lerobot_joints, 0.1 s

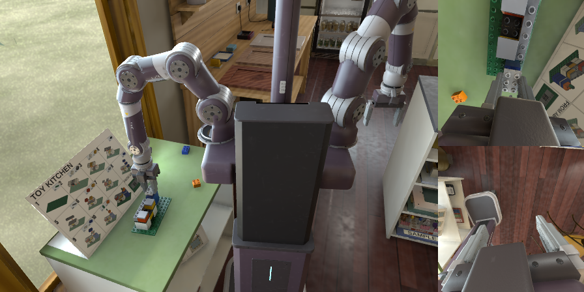R joints 46 14 14 127 0 25 -46, 261 -397 306, 0 0 -100, 0 -100 0, 94. L joints 88 32 59 87 -3 3 89, 68 477 88, 0 0 -100, 10 100 0, 30. Torso joints 819. Base. Camera -762 56 945, 79 13 -60, 12 -99 -5
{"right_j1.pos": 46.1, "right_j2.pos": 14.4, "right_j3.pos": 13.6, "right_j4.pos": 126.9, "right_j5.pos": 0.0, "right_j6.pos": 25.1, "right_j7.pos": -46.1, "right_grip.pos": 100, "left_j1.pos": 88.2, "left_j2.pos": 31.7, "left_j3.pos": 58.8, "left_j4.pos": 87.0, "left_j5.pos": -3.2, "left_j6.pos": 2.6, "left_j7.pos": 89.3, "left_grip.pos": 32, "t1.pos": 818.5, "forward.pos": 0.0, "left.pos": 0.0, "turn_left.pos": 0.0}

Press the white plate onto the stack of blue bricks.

{"right_j1.pos": 46.1, "right_j2.pos": 14.4, "right_j3.pos": 13.7, "right_j4.pos": 126.9, "right_j5.pos": 0.0, "right_j6.pos": 25.1, "right_j7.pos": -46.1, "right_grip.pos": 100, "left_j1.pos": 88.2, "left_j2.pos": 31.6, "left_j3.pos": 59.1, "left_j4.pos": 86.7, "left_j5.pos": -4.0, "left_j6.pos": 2.6, "left_j7.pos": 90.2, "left_grip.pos": 22, "t1.pos": 818.6, "forward.pos": 0.1, "left.pos": 0.0, "turn_left.pos": 0.0}
